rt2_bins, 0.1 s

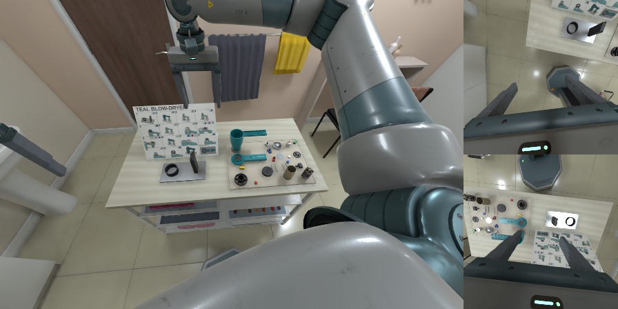R 596 -126 1266, -1 0 -100, 37 93 0, 102. L 463 330 1274, 0 0 -100, 0 -100 0, 128. Base. Head -24 52. Camera 125 -29 1581, 56 -25 -79, -40 -91 0

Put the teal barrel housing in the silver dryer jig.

0 133 117 113 127 127 103 52 128 128 128 128 128 128 0 128 128 128 128 128
